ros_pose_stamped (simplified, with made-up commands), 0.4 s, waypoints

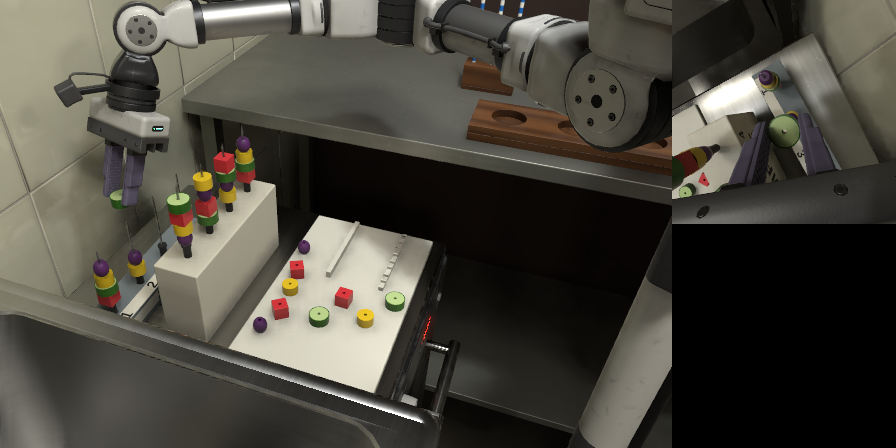R 758 329 202, -8 37 -93, 98 18 -1, 29. Base. Camera 54 607 664, 57 -57 -59, -70 -71 1
pose: {position: {x: 0.7584, y: 0.3293, z: 0.2016}, orientation: {x: -0.629, y: -0.754, z: -0.118, w: 0.150}}
gripper: {position: 0.0287}
base: {forward: 0.0000, left: 0.0000, turn_left: 0.000}

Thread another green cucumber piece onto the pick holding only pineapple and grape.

pose: {position: {x: 0.7598, y: 0.3307, z: 0.1856}, orientation: {x: -0.629, y: -0.753, z: -0.121, w: 0.148}}
gripper: {position: 0.0258}
